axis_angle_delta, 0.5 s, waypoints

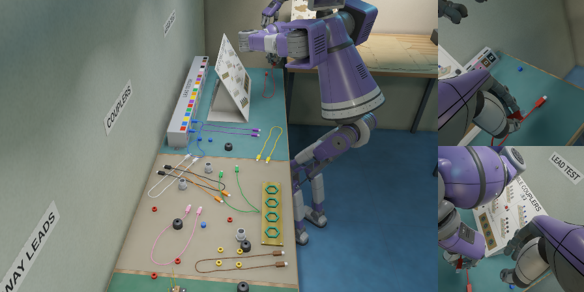R 470 -125 263, 0 1 -100, 9 100 1, 22, tips 15 28 124, 24 65 126, 6 66 125, -10 40 66. L 401 -100 106, 2 -1 -100, -92 -39 -1, 8, tips 15 -35 124, 24 -58 125, 7 -58 125, -10 -42 57. Base. Camera -745 1409 966, 58 -55 -60, -69 -72 -1

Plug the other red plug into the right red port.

right position: -0.1 0.0 -5.4; rotation: 0.00 0.00 1.00 37.7; gripper: 2.2; thumb: 0.0 0.0 0.0; index: 0.0 0.0 0.0; middle: 0.1 0.0 0.0; ring: 0.0 0.0 0.0
left position: -2.7 4.6 1.6; rotation: 0.10 0.09 -0.99 7.9; gripper: 0.0; thumb: 0.1 -1.3 -0.4; index: -0.1 0.7 -0.2; middle: 0.0 0.6 -0.3; ring: 0.0 0.0 0.0
base: 0.0 0.0 0.0
